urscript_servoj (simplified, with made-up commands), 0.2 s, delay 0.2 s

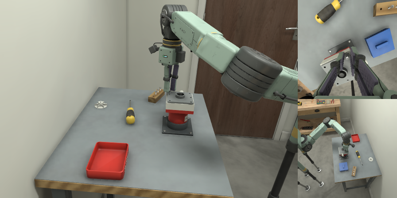R joints -32 106 74 105 70 101 -40, 645 -184 142, 0 0 -100, -61 -80 0, 15. Torso joints 584. Base. Camera 804 616 473, -10 -90 -43, -99 9 4
servoj([-0.5533, 1.8483, 1.2927, 1.8360, 1.2278, 1.7588, -0.7026])
rq_move(224)
set_torso([0.584])
set_base([0.000, 0.000, 0.0000])

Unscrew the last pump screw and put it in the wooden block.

servoj([-0.5458, 1.8253, 1.2745, 1.8548, 1.2443, 1.7745, 0.2303])
